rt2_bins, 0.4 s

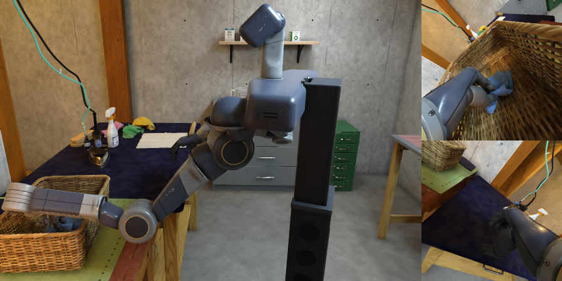R 441 -218 982, 25 7 -97, 93 26 26, 49, tips 15 15 124, 21 79 126, 4 79 125, -13 79 122, -28 82 110. L 604 298 934, 8 -19 -98, -41 89 -20, 0, tips 14 -38 125, 21 -52 126, 4 -53 125, -13 -49 122, -28 -51 109. Base. Camera -162 947 1511, 35 -88 -32, -93 -37 0

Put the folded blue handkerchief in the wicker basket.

0 128 128 128 128 128 128 124 128 128 128 128 128 128 128 128 128 128 128 128 128 128 128 128 128 128 128 128 128 174 128 144 129 128 116 129 128 118 129 128 118 127 128 118 128 128 128 128
